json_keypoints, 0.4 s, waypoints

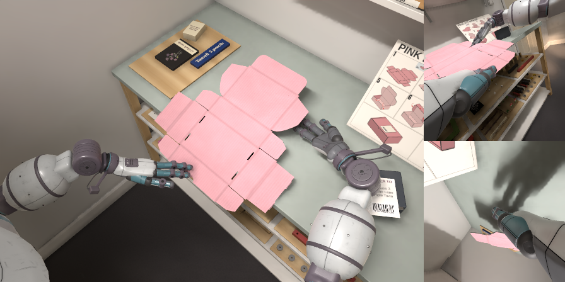R 971 34 952, 23 84 49, 15 47 -87, 34, tips 72 128 91, 37 174 124, 6 190 126. L 521 278 737, 10 -24 -96, -86 47 -21, 35, tips 72 -128 92, 37 -177 120, 6 -190 125. Base. Camera 339 -284 1780, 35 45 -82, 72 -69 -7
{"right": {"points": [943.1, -66.8, 892.6, 966.9, 21.3, 975.0, 974.8, 46.5, 928.3], "thumb": [72.0, 128.0, 91.3], "index": [37.1, 174.2, 123.6], "middle": [6.1, 190.0, 125.8]}, "left": {"points": [509.5, 307.3, 852.3, 497.9, 291.0, 730.8, 545.0, 265.0, 742.3], "thumb": [71.9, -128.1, 91.6], "index": [37.5, -177.4, 119.6], "middle": [5.8, -189.6, 125.2]}, "base": [0.0, 0.0, 0.000]}

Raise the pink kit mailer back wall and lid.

{"right": {"points": [942.4, -2.4, 878.9, 965.3, 78.2, 968.9, 973.8, 107.4, 924.5], "index": [38.0, 177.5, 119.5], "middle": [6.1, 189.9, 125.8]}, "left": {"points": [509.9, 307.3, 852.0, 497.7, 291.1, 730.5, 545.4, 264.8, 742.0], "thumb": [71.9, -128.0, 91.7], "index": [37.5, -177.5, 118.8], "middle": [6.1, -191.3, 123.4]}, "base": [0.1, -0.1, 0.000]}
